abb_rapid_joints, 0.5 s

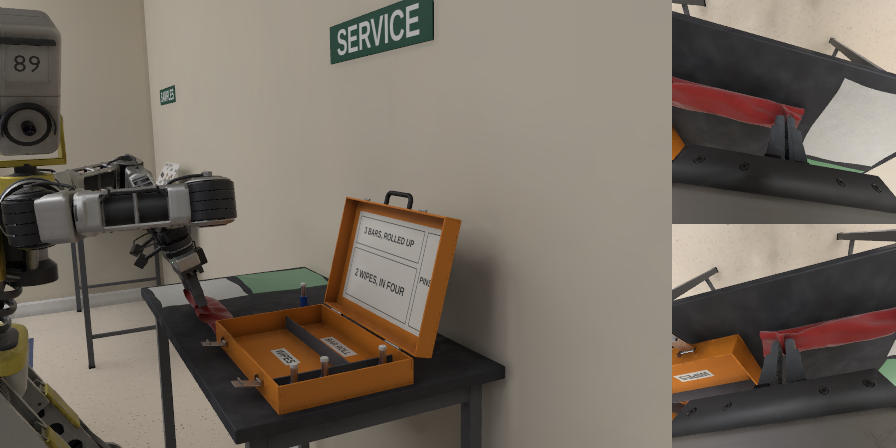R joints 95 24 -102 125 -110 82 -77, 363 -43 74, 31 1 -95, 0 100 1, 7. L joints 99 42 -108 131 -111 77 -87, 371 126 73, 30 0 -95, 0 100 -1, 2. Torso joints 354. Base. Camera 64 -1391 450, 42 89 -16, 90 -43 -3
T_ROB_R: MoveAbsJ [94.6,24.3,-102.0,124.6,-110.2,82.5,-77.3], vmax, fine, tool0;
T_ROB_R: g_MoveTo 7.1;
T_ROB_L: MoveAbsJ [99.2,41.6,-108.1,131.3,-110.9,76.6,-86.6], vmax, fine, tool0;
T_ROB_L: g_MoveTo 1.9;
Set_torso [354.4];
Set_base [0.0,0.0,0.0];

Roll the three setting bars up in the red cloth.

T_ROB_R: MoveAbsJ [91.5,22.5,-106.7,128.3,-116.4,81.8,-70.2], vmax, fine, tool0;
T_ROB_R: g_MoveTo 6.6;
T_ROB_L: MoveAbsJ [94.7,41.1,-111.6,135.9,-119.0,76.9,-79.8], vmax, fine, tool0;
T_ROB_L: g_MoveTo 4.5;
Set_torso [355.4];
Set_base [0.2,0.0,0.0];
